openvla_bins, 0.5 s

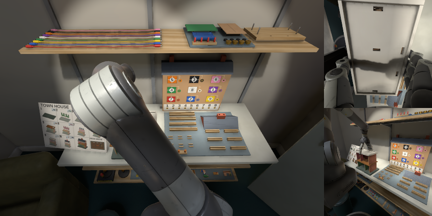R -163 70 830, 1 74 67, 0 -67 74, 149, tips 0 -87 177, 30 85 179, 0 85 179, -30 85 179. Base. Camera 890, 0 -72 -70

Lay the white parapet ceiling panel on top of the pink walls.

129 130 130 136 128 128 225 128 128 128 128 128 128 128 128 128 128 128 128 128 128 128
